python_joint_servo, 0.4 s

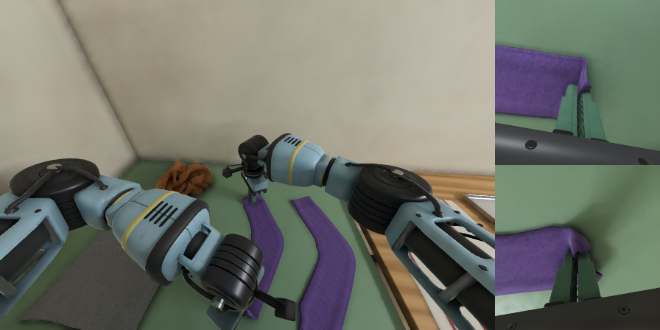R joints 110 3 -92 55 -93 85 -61, 601 -17 854, -2 0 -100, 92 39 -2, 4. L joints 113 15 -102 128 -102 81 -10, 296 16 854, 2 -2 -100, -82 57 -2, 4. Torso joints 405. Base. Head 0 38. Camera 200 0 1322, 79 0 -62, 0 -100 0
right.servo_j([1.920, 0.057, -1.607, 0.962, -1.626, 1.477, -1.061])
right.gripper.move(0.004)
left.servo_j([1.978, 0.258, -1.779, 2.234, -1.778, 1.420, -0.179])
left.gripper.move(0.004)
torso.move(0.405)
base.move(0.000, 0.000, 0.000)
head.move(0.002, 0.665)

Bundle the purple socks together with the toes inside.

right.servo_j([1.987, 0.114, -1.577, 1.048, -1.590, 1.547, -1.032])
right.gripper.move(0.006)
left.servo_j([2.010, 0.250, -1.649, 2.243, -1.674, 1.484, -0.192])
left.gripper.move(0.005)
